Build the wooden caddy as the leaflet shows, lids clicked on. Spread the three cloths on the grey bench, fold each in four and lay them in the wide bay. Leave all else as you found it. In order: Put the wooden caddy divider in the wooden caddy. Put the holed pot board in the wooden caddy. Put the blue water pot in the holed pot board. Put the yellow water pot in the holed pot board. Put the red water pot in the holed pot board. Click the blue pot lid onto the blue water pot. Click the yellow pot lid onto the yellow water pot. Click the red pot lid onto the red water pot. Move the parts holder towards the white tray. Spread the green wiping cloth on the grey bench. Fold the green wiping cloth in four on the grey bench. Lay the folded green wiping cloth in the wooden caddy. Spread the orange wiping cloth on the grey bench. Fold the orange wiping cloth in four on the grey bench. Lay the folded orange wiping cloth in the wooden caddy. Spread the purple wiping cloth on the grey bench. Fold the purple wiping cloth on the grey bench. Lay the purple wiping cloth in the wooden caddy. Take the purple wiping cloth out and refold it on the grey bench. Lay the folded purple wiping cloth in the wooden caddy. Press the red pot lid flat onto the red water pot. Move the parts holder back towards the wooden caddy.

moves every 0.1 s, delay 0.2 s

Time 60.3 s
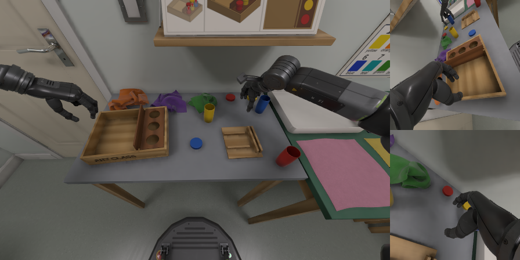C552 R558600370500600500500500600070t515504624i524589626m506589625r491540566l479539560e610552286 L405583332500600500409500459035t515478624i524429625m506428625r490460566l478461559e364551252 E500542

R512499504
R505499500
hold
hold
hold
hold
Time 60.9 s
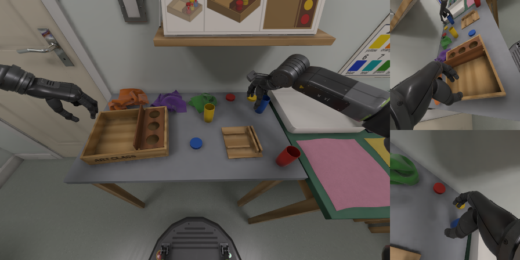C552 R565601374500600500500500600070t515504624i524589626m506589625r491540566l479539560e611553284 L405583332500600500409500459035t515478624i524429625m506428625r490460566l478461559e364551252 E500542

R503499499
R507499499
R512499500
R514499500
R516499499
R516499499500501500500
